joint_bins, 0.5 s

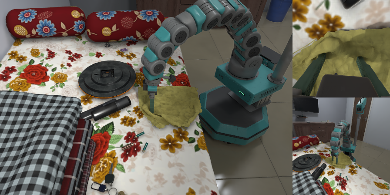R joints 15 14 -14 15 21 25 30, 661 22 13, 0 0 -100, -54 -84 0, 69. Torso joints 211. Camera 1035 642 771, -34 -62 -70, -87 49 -1

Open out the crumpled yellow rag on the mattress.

131 133 128 121 123 133 129 221 128
